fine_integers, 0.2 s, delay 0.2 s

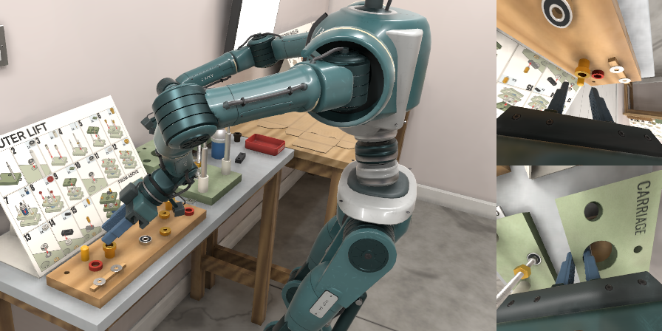R 549 -134 32, 0 -1 -100, 99 -17 0, 17. L 484 324 62, 62 36 -70, -50 86 0, 39. Base. Camera -30 1163 687, 23 -88 -43, -96 -28 7
54915,-13353,3225,23957,20269,-104,1725,48384,32425,6240,-6167,22809,2554,3931,0,0,0

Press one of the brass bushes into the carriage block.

54115,-12665,12024,23947,20248,-83,0,48271,32350,4076,-6156,22812,2541,3931,-3,2,0
